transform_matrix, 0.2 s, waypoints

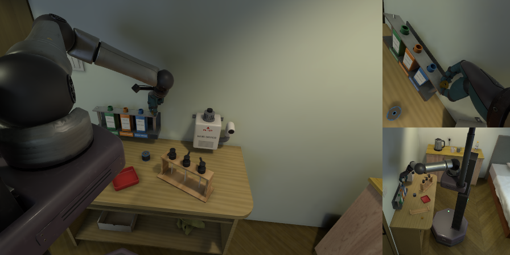R 598 101 202, 4 5 -100, 74 67 6, 16, tips 12 30 124, 24 59 125, 7 63 125, -10 40 59, -21 40 53. Base. Camera -127 -327 676, 79 25 -55, 35 -93 8
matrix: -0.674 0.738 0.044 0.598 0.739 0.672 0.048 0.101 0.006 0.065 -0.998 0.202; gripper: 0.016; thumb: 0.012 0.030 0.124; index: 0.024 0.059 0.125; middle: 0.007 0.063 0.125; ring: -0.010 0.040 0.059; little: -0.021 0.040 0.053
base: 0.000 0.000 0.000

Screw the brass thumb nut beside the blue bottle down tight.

matrix: -0.490 0.869 0.062 0.599 0.872 0.489 0.035 0.100 0.000 0.071 -0.997 0.203; gripper: 0.001; thumb: 0.020 0.064 0.109; index: 0.021 0.044 0.119; middle: 0.005 0.044 0.116; ring: -0.010 0.041 0.057
